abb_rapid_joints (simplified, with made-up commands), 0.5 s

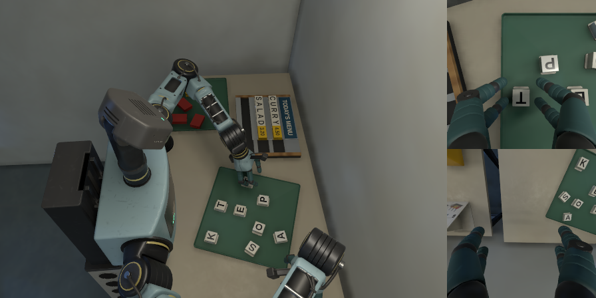R joints 121 60 -96 106 111 -106 -42, 427 -262 302, 0 0 -100, 0 100 0, 112, tips 19 -66 131, 19 66 131, -19 66 131, -19 -66 131. L joints 62 75 -81 139 55 -68 139, 392 202 61, 35 -13 -93, -35 -94 0, 44, tips 19 30 131, 19 -30 131, -19 -30 131, -19 30 131. Torso joints 683. Base. Camera 225 -491 1162, 5 60 -80, 100 -8 0
T_ROB_R: MoveAbsJ [120.7,60.0,-95.8,105.7,110.7,-105.8,-42.1], v10, fine, tool0;
T_ROB_R: g_MoveTo 111.7;
T_ROB_R: Set_thumb [18.6,-65.9,131.1];
T_ROB_R: Set_index [18.6,65.8,131.2];
T_ROB_R: Set_middle [-18.6,65.7,131.2];
T_ROB_R: Set_ring [-18.6,-65.7,131.2];
T_ROB_L: MoveAbsJ [61.6,74.7,-80.7,139.2,54.7,-68.4,138.6], v10, fine, tool0;
T_ROB_L: g_MoveTo 43.9;
T_ROB_L: Set_thumb [18.6,30.1,130.8];
T_ROB_L: Set_index [18.6,-30.0,130.9];
T_ROB_L: Set_middle [-18.6,-29.7,131.1];
T_ROB_L: Set_ring [-18.6,30.0,130.9];
Set_torso [682.8];
Set_base [0.0,0.0,0.0];

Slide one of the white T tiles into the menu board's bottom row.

T_ROB_R: Set_thumb [18.6,-65.8,131.2];
T_ROB_R: Set_index [18.6,65.7,131.2];
T_ROB_L: MoveAbsJ [57.9,73.3,-83.0,136.7,49.3,-65.2,139.5], v60, fine, tool0;
T_ROB_L: g_MoveTo 44.2;
T_ROB_L: Set_thumb [18.6,29.4,130.8];
T_ROB_L: Set_index [18.6,-29.7,130.9];
T_ROB_L: Set_middle [-18.6,-29.6,131.2];
T_ROB_L: Set_ring [-18.6,29.5,131.0];
